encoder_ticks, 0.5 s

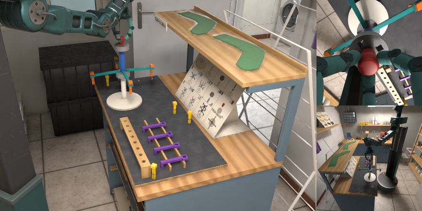R joints -1 64 54 39 -102 117, 666 82 349, 1 -1 -100, -21 -98 1, 25, tips 0 -23 152, 18 10 151, -17 10 151. Torso joints 838. Base. Camera -533 -722 834, 77 39 -51, 46 -89 1
2031,2772,2657,2495,884,3383,25,0,-23,152,18,10,151,-17,10,151,838,0,0,2048

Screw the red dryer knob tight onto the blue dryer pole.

1983,2668,2893,2186,1021,3928,10,0,-16,149,10,6,148,-10,5,148,838,0,0,2048
